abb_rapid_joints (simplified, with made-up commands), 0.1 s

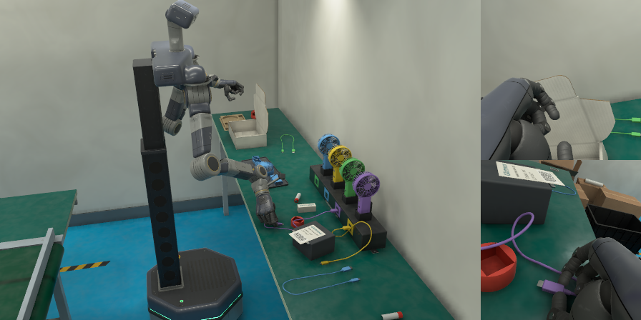R joints 88 40 -128 83 -10 -89 156, 344 -441 -2, 31 -29 -91, -33 -93 18, 1, tips 18 35 105, 19 58 108, 7 45 63, -10 43 57, -22 42 51. L joints -27 -20 81 137 54 -75 -4, 350 351 305, 44 -16 -88, -86 -34 -37, 17, tips 17 -25 106, 17 -70 108, 6 -44 74, -10 -40 66, -22 -39 59. Torso joints 693. Base. Camera -78 -1961 1051, 16 89 -43, 98 -20 -4
T_ROB_R: MoveAbsJ [87.7,39.9,-127.8,82.6,-10.3,-89.3,156.4], v10, fine, tool0;
T_ROB_R: g_MoveTo 1.5;
T_ROB_R: Set_thumb [18.4,35.0,105.1];
T_ROB_R: Set_index [19.2,58.0,108.2];
T_ROB_R: Set_middle [6.5,45.0,63.5];
T_ROB_R: Set_ring [-10.0,42.8,56.6];
T_ROB_R: Set_little [-21.8,41.7,51.1];
T_ROB_L: MoveAbsJ [-26.8,-20.5,80.7,137.3,53.9,-74.7,-3.6], v10, fine, tool0;
T_ROB_L: g_MoveTo 16.9;
T_ROB_L: Set_thumb [16.6,-24.6,106.2];
T_ROB_L: Set_index [16.9,-69.6,108.1];
T_ROB_L: Set_middle [6.4,-43.5,74.2];
T_ROB_L: Set_ring [-10.3,-40.4,66.0];
T_ROB_L: Set_little [-21.7,-39.5,59.2];
Set_torso [692.7];
Set_base [0.0,0.0,0.0];

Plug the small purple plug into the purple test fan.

T_ROB_R: MoveAbsJ [87.3,39.8,-127.6,82.4,-10.4,-90.0,156.2], v20, fine, tool0;
T_ROB_R: g_MoveTo 0.0;
T_ROB_R: Set_thumb [18.6,46.9,100.1];
T_ROB_R: Set_index [21.6,43.0,98.9];
T_ROB_R: Set_middle [6.5,45.0,62.5];
T_ROB_R: Set_ring [-10.0,42.8,55.6];
T_ROB_R: Set_little [-21.5,41.7,51.0];
T_ROB_L: MoveAbsJ [-27.1,-20.4,80.9,137.3,53.8,-74.8,-3.5], v20, fine, tool0;
T_ROB_L: g_MoveTo 17.3;
T_ROB_L: Set_thumb [16.3,-24.3,106.4];
T_ROB_L: Set_index [16.8,-70.0,108.2];
T_ROB_L: Set_middle [6.4,-43.5,74.3];
T_ROB_L: Set_ring [-10.3,-40.3,65.3];
T_ROB_L: Set_little [-21.5,-39.5,59.2];
Set_base [-0.1,0.0,0.0];
